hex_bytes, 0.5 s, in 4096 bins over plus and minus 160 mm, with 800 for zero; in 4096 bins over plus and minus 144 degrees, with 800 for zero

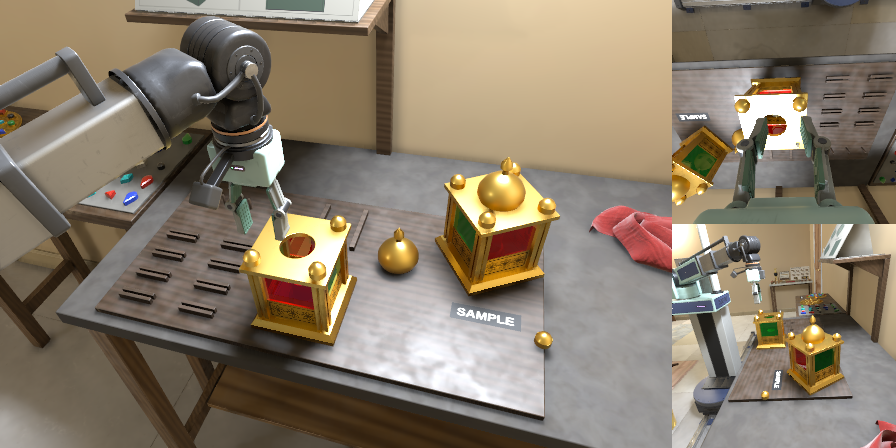R -123 425 476, 0 100 0, -96 0 29, 42. Camera 659, -4 67 74, 100 6 0

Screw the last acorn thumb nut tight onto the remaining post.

79D1E8A4E8037FE5288FE
